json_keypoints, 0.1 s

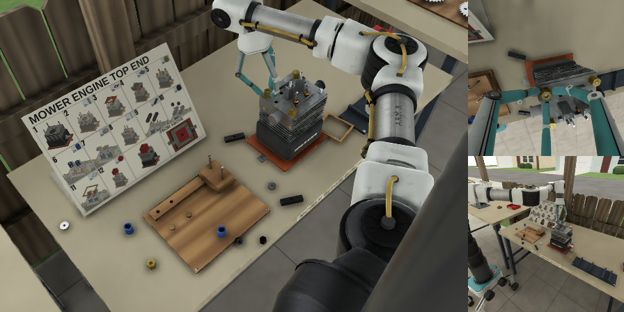R 494 -620 208, -21 -13 -97, -71 -66 24, 28, tips 0 -20 199, 18 10 199, -18 11 200. Base. Camera 8 103 1024, 40 -48 -79, -77 -64 0
{"arm": {"points": [518.3, -604.5, 324.8, 510.8, -604.2, 202.7, 476.5, -636.3, 214.3], "thumb": [0.0, -20.3, 199.3], "index": [17.8, 10.1, 199.3], "middle": [-18.0, 10.8, 199.8]}, "base": [0.0, 0.0, 0.000]}

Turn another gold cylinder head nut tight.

{"arm": {"points": [517.8, -604.7, 325.3, 497.3, -596.2, 204.9, 490.4, -643.6, 212.5], "thumb": [0.0, -20.5, 199.4], "index": [18.0, 11.0, 199.4], "middle": [-17.9, 11.1, 199.8]}, "base": [0.1, -0.1, 0.000]}
